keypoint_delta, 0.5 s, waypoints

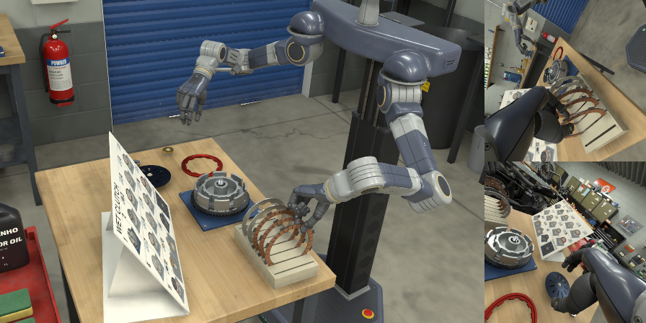R -114 763 1472, -12 95 -28, -37 -31 -88, 60, tips 15 10 125, 24 84 125, 6 84 126, -10 40 66, -22 39 59. L 189 807 1025, -34 92 -17, 45 0 -89, 3, tips 15 -33 125, 16 -60 126, 6 -43 74, -10 -40 66, -22 -40 59. Base. Camera 950, 3 53 85, 100 -5 0

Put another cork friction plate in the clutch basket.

R500500500502501504499499496t500500500i500500500m500500500r500500500l501500499 L500500501498499502502499494t500491499i502509499m500500500r500500500l500500500 B500500500
